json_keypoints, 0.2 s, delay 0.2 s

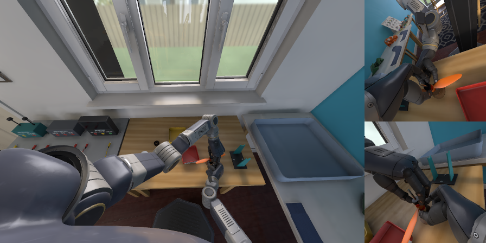R 434 -75 41, 72 45 -53, 53 -85 0, 4, tips 15 33 124, 16 59 125, 7 45 63, -10 43 56, -22 42 51. L 440 -71 86, 0 0 -100, 77 63 0, 19, tips 15 -29 125, 23 -64 126, 6 -63 126, -10 -42 56, -22 -42 51. Base. Camera 107 19 786, 61 17 -78, 27 -96 0
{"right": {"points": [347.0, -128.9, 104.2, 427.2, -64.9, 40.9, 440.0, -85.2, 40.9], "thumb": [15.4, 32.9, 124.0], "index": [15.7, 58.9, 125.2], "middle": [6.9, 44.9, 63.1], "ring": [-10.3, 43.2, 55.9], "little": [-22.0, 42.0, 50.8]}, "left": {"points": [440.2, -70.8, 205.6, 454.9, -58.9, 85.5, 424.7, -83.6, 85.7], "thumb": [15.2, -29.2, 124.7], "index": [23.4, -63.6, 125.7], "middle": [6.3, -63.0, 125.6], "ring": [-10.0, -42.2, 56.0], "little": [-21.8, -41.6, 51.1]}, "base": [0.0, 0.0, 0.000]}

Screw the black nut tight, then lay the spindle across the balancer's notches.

{"right": {"points": [346.9, -128.2, 104.5, 428.2, -65.9, 41.2, 438.8, -82.9, 41.2], "thumb": [19.8, 64.7, 109.1], "index": [22.6, 26.4, 107.5], "ring": [-10.7, 42.7, 55.4], "little": [-21.6, 42.0, 50.8]}, "left": {"points": [438.7, -69.9, 205.1, 439.5, -46.4, 85.0, 437.3, -94.5, 85.2], "thumb": [15.2, -24.6, 124.6], "index": [23.5, -68.0, 125.7], "middle": [6.3, -68.3, 125.6], "ring": [-9.9, -40.3, 62.1], "little": [-21.4, -40.0, 55.9]}}
